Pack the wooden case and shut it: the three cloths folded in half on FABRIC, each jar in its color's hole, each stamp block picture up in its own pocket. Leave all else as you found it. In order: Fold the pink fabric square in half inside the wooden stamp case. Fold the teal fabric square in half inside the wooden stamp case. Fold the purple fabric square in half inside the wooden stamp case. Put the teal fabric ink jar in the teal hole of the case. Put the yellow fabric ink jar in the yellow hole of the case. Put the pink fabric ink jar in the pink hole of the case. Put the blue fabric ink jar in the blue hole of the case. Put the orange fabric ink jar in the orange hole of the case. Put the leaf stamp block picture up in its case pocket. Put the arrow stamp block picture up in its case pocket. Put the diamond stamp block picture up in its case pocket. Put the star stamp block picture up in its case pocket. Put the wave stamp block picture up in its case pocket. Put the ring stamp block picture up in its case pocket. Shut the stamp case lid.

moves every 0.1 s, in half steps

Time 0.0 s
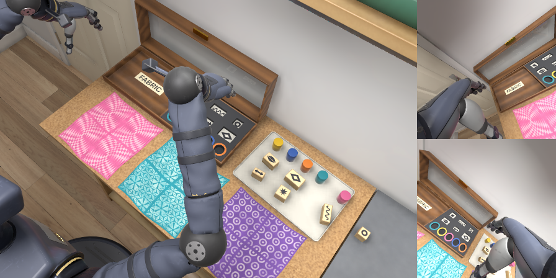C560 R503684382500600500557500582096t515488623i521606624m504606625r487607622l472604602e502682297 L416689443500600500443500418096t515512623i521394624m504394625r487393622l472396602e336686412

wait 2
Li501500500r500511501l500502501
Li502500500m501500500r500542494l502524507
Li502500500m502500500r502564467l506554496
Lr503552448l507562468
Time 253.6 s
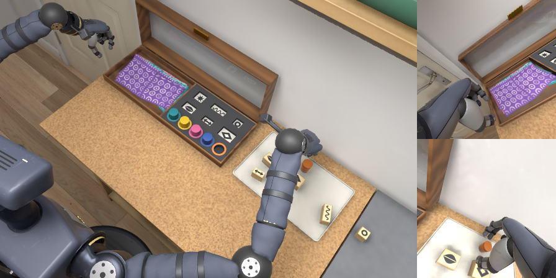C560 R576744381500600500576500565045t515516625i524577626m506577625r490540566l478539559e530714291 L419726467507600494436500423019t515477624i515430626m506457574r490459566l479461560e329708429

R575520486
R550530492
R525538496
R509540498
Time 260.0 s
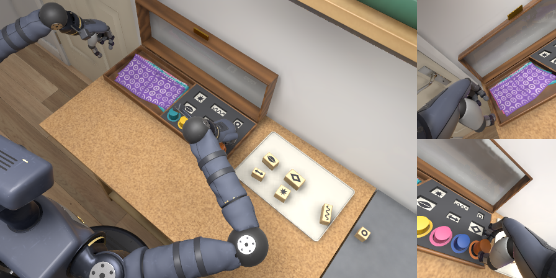C560 R515748393500600500576500564024t515526624i524564626m506566625r490543556l478542551e528710302 L419726467507600494436500423019t515477624i515430626m506457574r490459566l479461560e329708429

R500508500498500501500
R499510498
R499510498
R500510500
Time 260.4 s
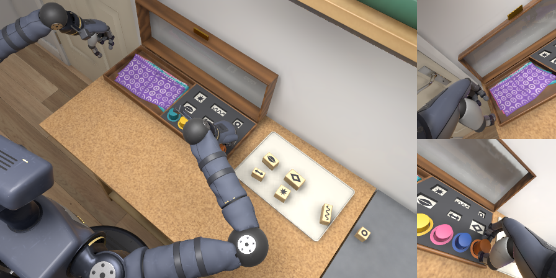C560 R515750393500600500576501564024t515526624i524564626m506566625r490543556l478542551e528711302 L419726467507600494436500423019t515477624i515430626m506457574r490459566l479461560e329708429

R500510500
R500512500
R500512500
R500510500
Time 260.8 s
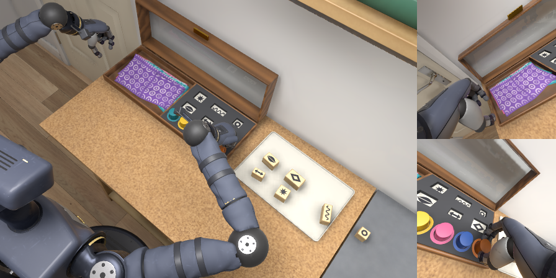C560 R515753393500600500576501564024t515526624i524564626m506566625r490543556l478542551e528712302 L419726467507600494436500423019t515477624i515430626m506457574r490459566l479461560e329708429

R500510500
hold
R499502498
hold
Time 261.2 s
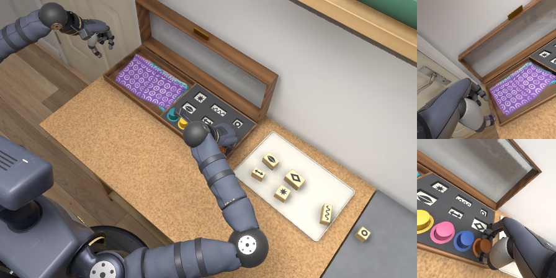C560 R515754393500600500576500564024t515526624i524564626m506566625r490543556l478542551e529712302 L419726467507600494436500423019t515477624i515430626m506457574r490459566l479461560e329708429

R500502500
Rt503518495i498490497
Rt502509498i499495499m500496499
Rt499500500i501500500m500500501
Rt500499500i500502500m500502500
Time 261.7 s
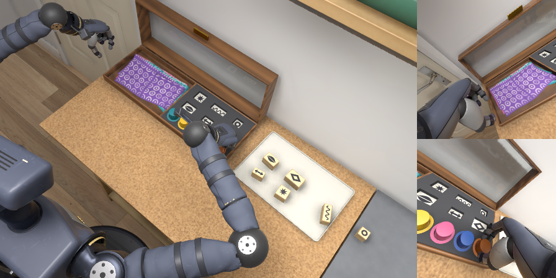C560 R515754393500600500576500564026t515525625i525565626m506567625r490543556l478542551e529712302 L419726467507600494436500423019t515477624i515430626m506457574r490459566l479461560e329708429

Rt500498500i500503500m500503500
Rt500497500i499504500m500504500
Rt500493500i500510500m500508500r500499502l500499501
Rt500494500i499508500m500506500r500497503l501497503
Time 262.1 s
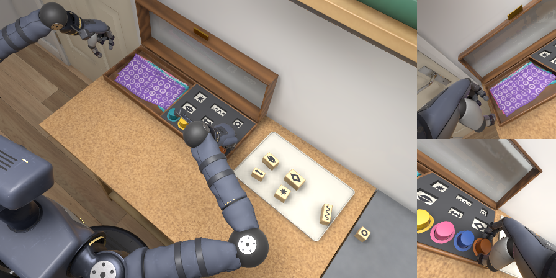C560 R515754393500600500576501564038t515520625i524572626m506573625r490542557l478541551e529712302 L419726467507600494436500423019t515477624i515430626m506457574r490459566l479461560e329709429

Rt500497500r500498506l500499504
Rr500499504l500499503
Rr500500503l500501504
Rr500500502l501499504
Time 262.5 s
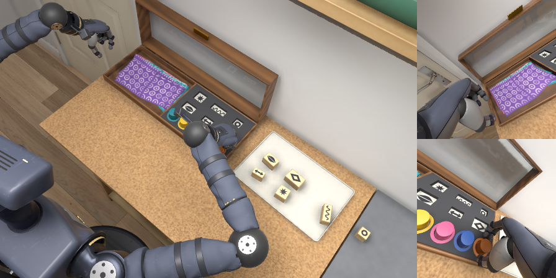C560 R515754393500600500576501564042t515518625i524575626m506575625r490540562l478540556e529712302 L419726467507600494436500423019t515477624i515430626m506457574r490459566l479461560e329708429

Rr500500502l501499504
Rr500500502
Rr500500502
Rr500500502
R500494500r500500502
R500484500
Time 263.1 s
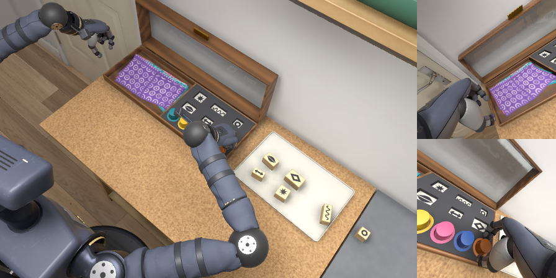C560 R515754393500600500576501564042t515518625i524575626m506575625r490540565l479539559e529712302 L419726467507600494436500423019t515477624i515430626m506457574r490459566l479461560e329708429

R500470500
R502456499502500499500
R516452495
R544460489500498500500
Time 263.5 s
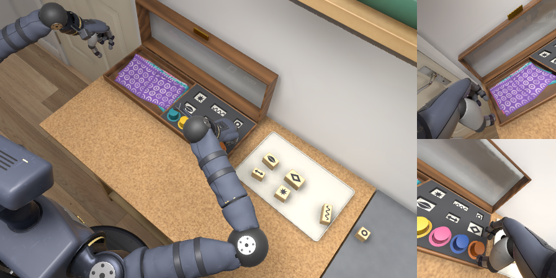C560 R515747393500600500576500565042t515518625i524575626m506575625r490540566l479539559e528710302 L419726467507600494436500423019t515477624i515430626m506457574r490459566l479461560e329708429

R571478484
R588496480500498500500
R594504478e506510458
R596506477500498500500
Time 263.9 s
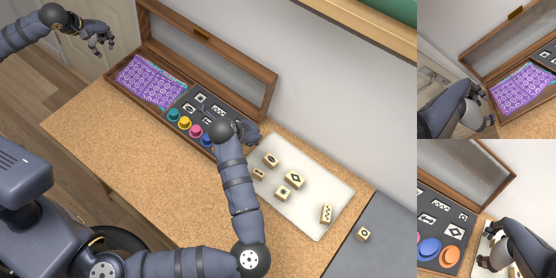C560 R531743389500600500575500566042t515518625i524575626m506575625r490540566l479539559e529711294 L420726467507600494436500423019t515477624i515430626m506457574r490459566l479461560e329708429

R594506478502496499500
R591508481
R578516483
R557528486499498498500
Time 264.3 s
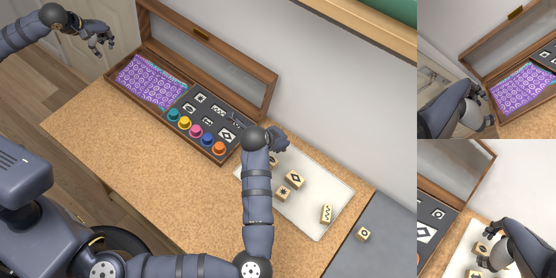C560 R552745385500600500574500567042t515518625i524575626m506575625r490540566l479539559e530714289 L420726467507600494436500423019t515477624i515430626m506457574r490459566l479461560e329708429

R534536492
R515536496
R504536499
R500534500
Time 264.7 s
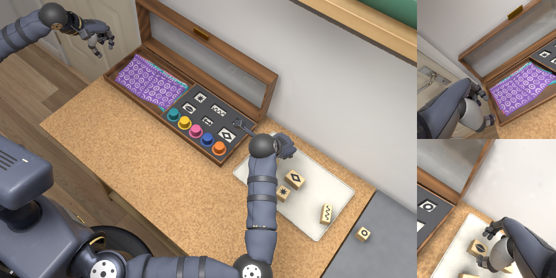C560 R557753384500600500574500568042t515518625i524575626m506575625r490540566l479539559e530717287 L419726467507600494436500423019t515477624i515430626m506457574r490459566l479461560e329708429

R500530500
R499526498
R500518500
hold
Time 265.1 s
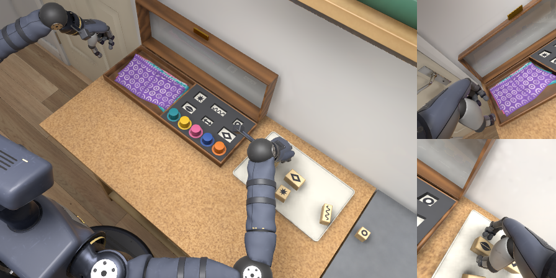C560 R557758384500600500574500568042t515518625i524575626m506575625r490540566l479539559e531719287 L419726467507600494436500423019t515477624i515430626m506457574r490459566l479461560e329708429

hold
hold
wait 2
Rt500506500i500493500m500495500
hold
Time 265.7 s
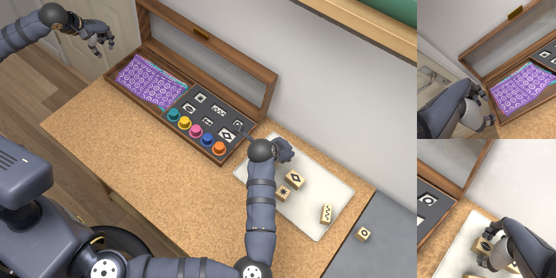C560 R557759384500600500574500568036t515521625i524572626m506573625r490540566l479539559e531719287 L419726467507600494436500423019t515477624i515430626m506457574r490459566l479461560e329708429

Ri500493499m500495500
Rt500505500i500493499m500495500
Rt500505500i500494500m500495500
Rt500500499i500501500m500495500
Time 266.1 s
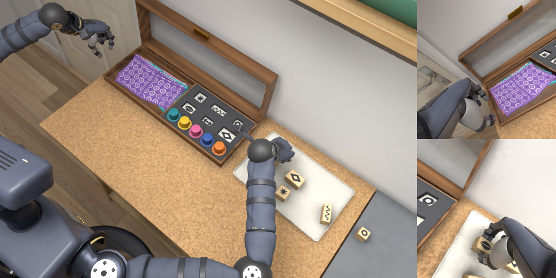C560 R557759384501600500574500568027t515524625i524566626m506567625r490540566l479539559e531719287 L419726467507600494436500423019t515477624i515430626m506457574r490459566l479461560e329708429

Rt500502500i500499500m500499500
Rt501509498i499496499m500498499r500500499l500500499
Rt501517496i499492498m500495498r500500497l500500497
Rt502520495i499491498m500492497l501500497
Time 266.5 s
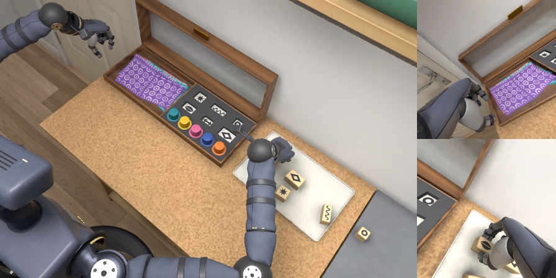C560 R557759384500600500574500568025t515526624i524566626m506567625r490540564l479539558e531719287 L419726467507600494436500423019t515477624i515430626m506457574r490459566l479461560e329708429

Ri499491497r500500497
Ri499490497r500500497l501501497
Rm499491497
Rr500500497
Rr500500497l500500498
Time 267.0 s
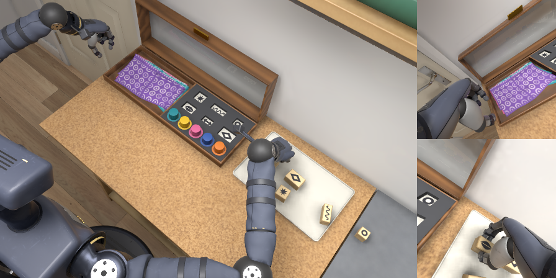C560 R557759384500600500574500568025t515526624i524566625m506566625r490540560l479540554e531719287 L419726467507600494436500423019t515477624i515430626m506457574r490459566l479461560e329708429

hold
hold
R499488498m500492497r500501498l500501498
R499476498
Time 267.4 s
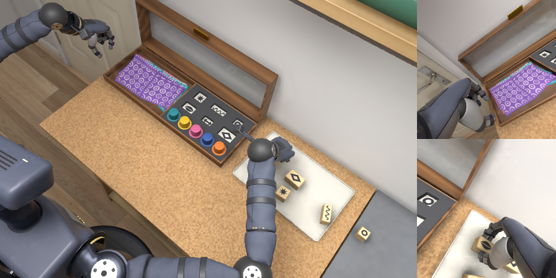C560 R557757384500600500574500568025t515526624i524566625m506566625r490541558l479540552e531719287 L420726467507600494436500423019t515477624i515430626m506457574r490459566l479461560e329708429

R500458500
R498448501501500502500r499501499l500501499
R494440505
R484440512e496472518
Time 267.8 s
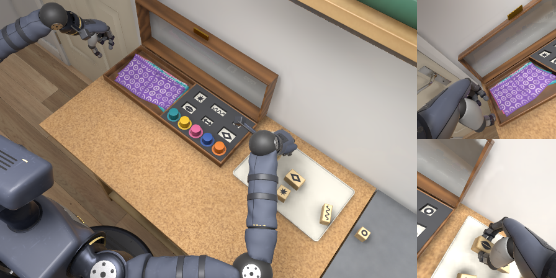C560 R556746384500600501574500568025t515526624i524566625m506566625r490541556l478542551e530716288 L420726467507600494436500423019t515477624i515430626m506457574r490459566l479461560e329708429

R463454528500498500500r500502499e495472526
R444474542
R432490552500496500500
R428498555500496500500
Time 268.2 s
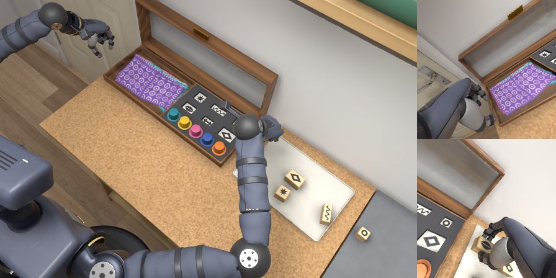C560 R546741392500600501573500569025t515526624i524566625m506566625r490543556l478542551e529711296 L419726467507600494436500423019t515477624i515430626m506457574r490459566l479461560e329708429

R428500555500496500500
R428500555500496500500
R428500555500496500500
R427500553500496500500
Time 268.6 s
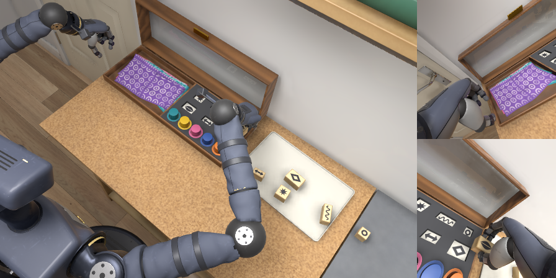C560 R529742405500600500570500571025t515526624i524566625m506566625r490543556l478542551e527709307 L419726467507600494436500423019t515477624i515430626m506457574r490459566l479461560e329708429

R427498553500496500500
R428498555500496500500
R428498555500496500500
R430500553500496500500e470484560
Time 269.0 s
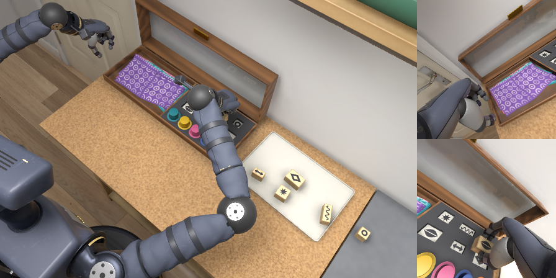C560 R515741415500600500568500573025t515526624i524566625m506566625r490543556l478542551e522707320 L419726467507600494436500423019t515477624i515430626m506457574r490459566l479461560e329708429

R430500553500496500500
R428498555501496502500
R427498553501496502500
R430502551502496499500
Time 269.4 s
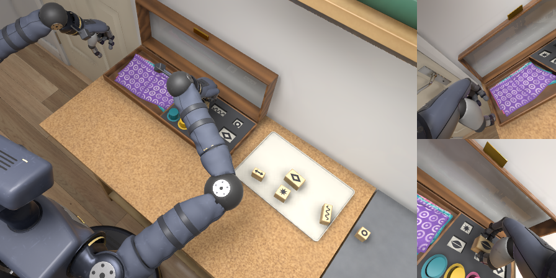C560 R498741428499600500566500575025t515526624i524566625m506566625r490543556l478542551e515704333 L419726467507600494436500423019t515477624i515430626m506457574r490459566l479461560e329708429

R441508545502496499500
R454516535
R473526521500498500500
R490532507
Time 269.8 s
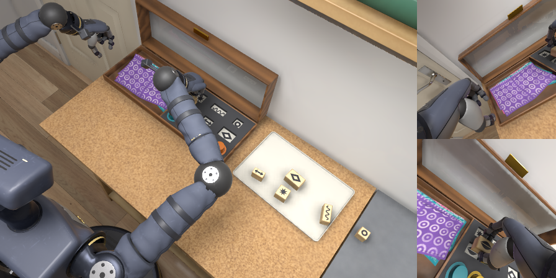C560 R490746434500600500565500576025t515526624i524566625m506566625r490543556l478542551e508705342 L419726467507600494436500423019t515477624i515430626m506457574r490459566l479461560e329708429

R498530501
R502522499
R502512499
hold
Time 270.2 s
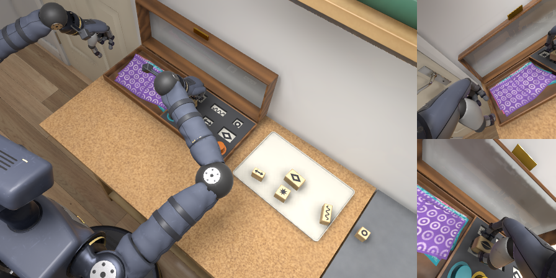C560 R490750434500600500565500576025t515526624i524566625m506566625r490543556l478542551e509707342 L419726467507600494436500423019t515477624i515430626m506457574r490459566l479461560e329708429

R499500498
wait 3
R500500500
R499502498
R499504498500502500500
R499506498
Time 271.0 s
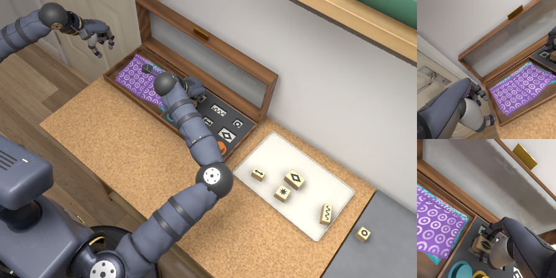C560 R490750434500600500565500576025t515526624i524566625m506566625r490543556l478542551e509708342 L419726467507600494436500423019t515477624i515430626m506457574r490459566l479461560e329708429

R499508498
R499508498
R500508500
R500508500
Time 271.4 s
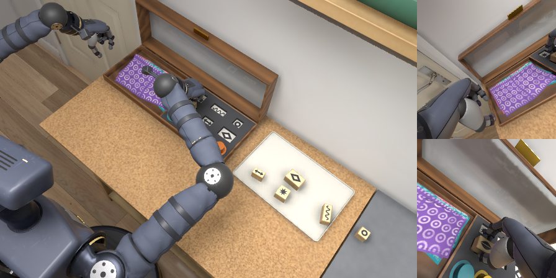C560 R490752434500600500565500576025t515526624i524566625m506566625r490543556l478542551e509708342 L419726467507600494436500423019t515477624i515430626m506457574r490459566l479461560e329708429

R500508500
R500508500
R500508500
R500508500
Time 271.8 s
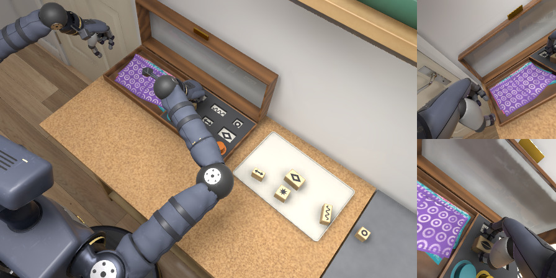C560 R489754434500600500565500576025t515526624i524566625m506566625r490543556l478542551e510709342 L419726467507600494436500423019t515477624i515430626m506457574r490459566l479461560e329708429

R500506500
hold
hold
Rt501509498i499495499m500496498
Rt500499500i500499500m500499500
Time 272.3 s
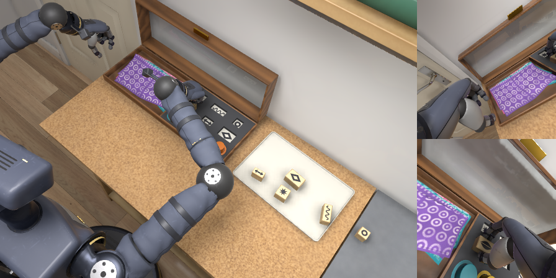C560 R489754434500600500565500576025t515526625i524566625m506566625r490543556l478542551e510710342 L419726467507600494436500423019t515477624i515430626m506457574r490459566l479461560e329708429

Rt500499500i500502500m500502500
Rt500498500i500503500m500503500
Rt500497500i500504500m500504500
Rt500495500i500506500m500505500r500499502l500499501
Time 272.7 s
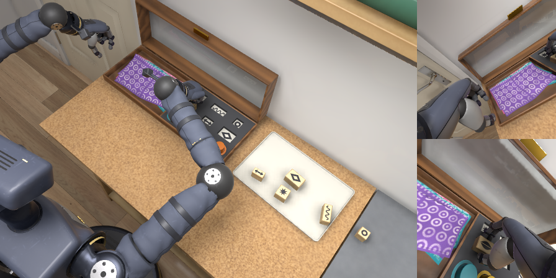C560 R489755434500600500565500576031t515523625i524569626m506569625r490543556l478542551e510710342 L419726467507600494436500423019t515477624i515430626m506457574r490459566l479461560e329708429

Rt500496500r500496503l501498505
Rt500498500r500499505l500499504
Rr500499504l501498504
Rr500501505l500499504
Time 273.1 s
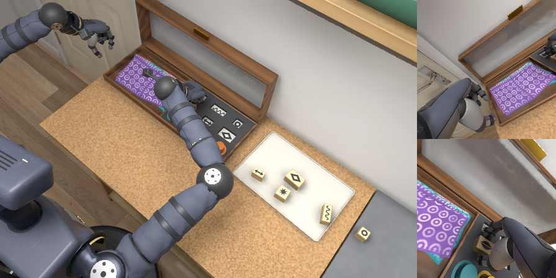C560 R489755434500600500565500576039t515520625i524574626m506573625r490541560l478540554e510710342 L419726467507600494436500423019t515477624i515430626m506457574r490459566l479461560e329708429

Rt500501500l501499504
Rr500501503
Rr500500502
Rl500500501
Rr500499501
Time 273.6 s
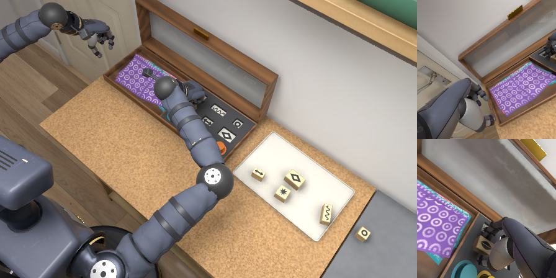C560 R489755434500600500565500576038t515520625i524574626m506573625r490541565l479539559e510710342 L419726467507600494436500423019t515477624i515430626m506457574r490459566l479461560e329708429

R500494500t500501500i500499500m500499500r500499501
R500482500
R502466499
R502452496
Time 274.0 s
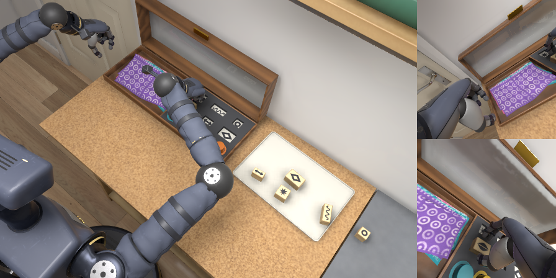C560 R490750434500600500565500576036t515521625i524573626m506572625r490540566l479539559e509708342 L419726467507600494436500423019t515477624i515430626m506457574r490459566l479461560e329708429

R515452481
R536466458500498500500
R558484438500496500500
R569496425
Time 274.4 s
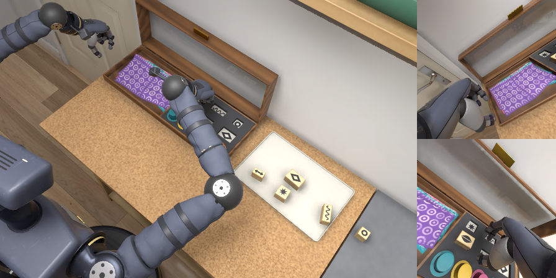C560 R496744426500600501564499577036t515521625i524573626m506572625r490540566l479539559e515705333 L419726467507600494436500423019t515477624i515430626m506457574r490459566l479461560e329708429

R571500421498496501500
R569502422
R570502424500496500500
R570504424500496500500
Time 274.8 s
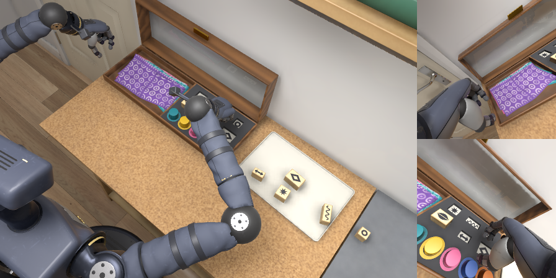C560 R514744408500600501562499579036t515521625i524573626m506572625r490540566l479539559e525708315 L419726467507600494436500423019t515477624i515430626m506457574r490459566l479461560e329708429

R571504421500496500500
R569502422498496501500
R569502422498496501500
R569502422
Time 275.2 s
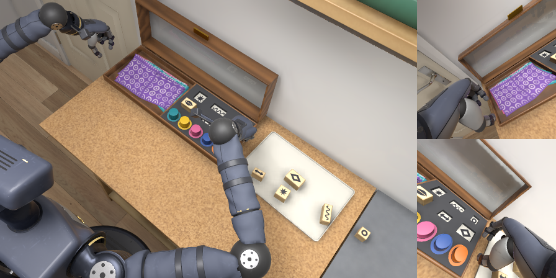C560 R528745391500600500560500580036t515521625i524573626m506572625r490540566l479539559e529712296 L419726467507600494436500423019t515477624i515430626m506457574r490459566l479461560e329708429

R571502421500496500500e503514415
R570502424499496498500
R562508430499496498500
R552520443
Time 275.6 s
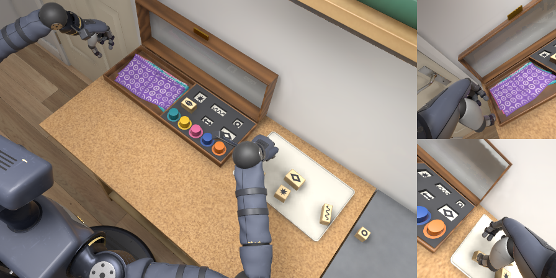C560 R541746377500600500558500582036t515521625i524573626m506572625r490540566l479539559e529716278 L419726467507600494436500423019t515477624i515430626m506457574r490459566l479461560e329708429

R535530461
R518536481
R505538494
R500538500500500500500
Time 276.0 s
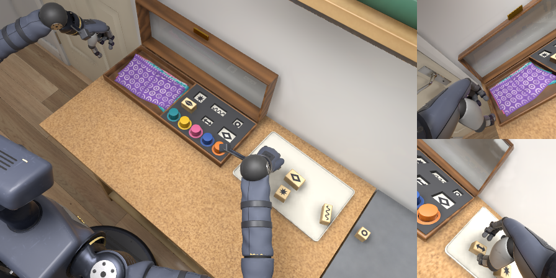C560 R546754372500600500557500582036t515521625i524573626m506572625r490540566l479539559e529720272 L419726467507600494436500423019t515477624i515430626m506457574r490459566l479461560e329708429

R500534500
R500528500
R500518500
hold
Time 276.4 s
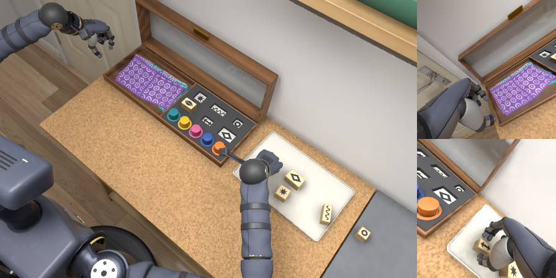C560 R546759372500600500557500582036t515521625i524573626m506572625r490540566l479539559e529721272 L419726467507600494436500423019t515477624i515430626m506457574r490459566l479461560e329708429

R499502498
hold
R500500500
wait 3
Rt500506500i500494500m500495500
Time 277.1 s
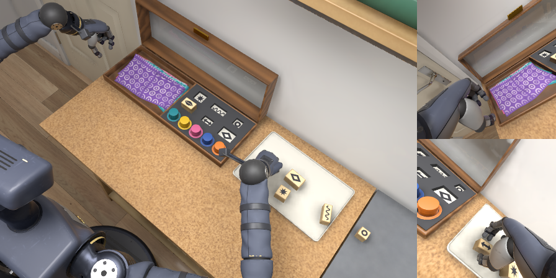C560 R546759372500600500557500582036t515521625i524573626m506572625r490540566l479539559e529722272 L419726467507600494436500423019t515477624i515430626m506457574r490459566l479461560e329708429

hold
Ri500494500m500495500
Rt500505500i500494500m500495500
Rt500505500i500494500m500495500
